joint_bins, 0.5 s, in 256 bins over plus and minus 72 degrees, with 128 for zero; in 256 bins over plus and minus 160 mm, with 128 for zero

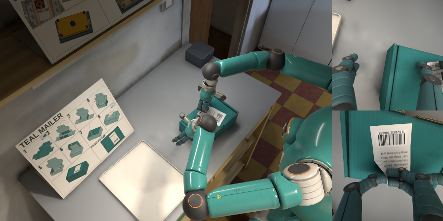R joints 96 22 -62 69 80 -97 -34, 526 31 929, 0 0 -100, -15 99 0, 0, tips 0 -7 130, 12 5 131, -12 5 131. L joints 66 64 -50 119 -125 73 -18, 527 173 911, 50 -18 -85, 1 -98 21, 126, tips 0 75 145, 12 -73 147, -12 -73 147. Torso joints 457. Base. Camera 120 775 2008, 40 -46 -80, -76 -64 -1

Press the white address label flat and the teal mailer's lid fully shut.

128 128 128 128 128 128 128 0 128 128 128 128 128 128 128 128 128 128 128 128 128 128 128 128 236 128 127 128 128 128 128 128 128 128 128 128 128 128
